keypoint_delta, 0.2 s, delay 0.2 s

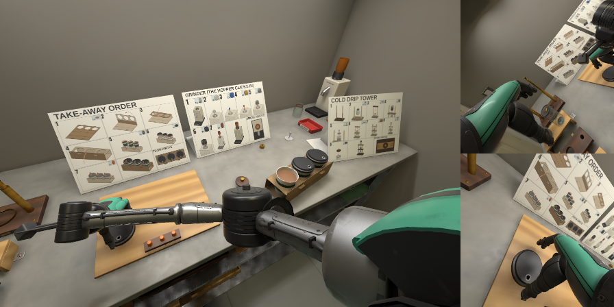R -323 526 282, 1 100 0, -26 0 97, 96, tips 15 -11 123, 24 105 124, 6 106 125, -10 40 66, -21 39 59. L -534 330 80, -23 88 41, 6 43 -90, 96, tips 15 10 124, 21 -104 125, 4 -104 125, -12 -105 122, -28 -102 104. Base. Head -26 36. Camera 574, 2 64 77, 100 -4 0

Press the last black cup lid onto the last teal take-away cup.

R501526500499499500499499500t500499500i500501500m500501500r500500500l500500500 L500500500t500500500i500500500m500500500r500500500l500499499 B500500500 E500500
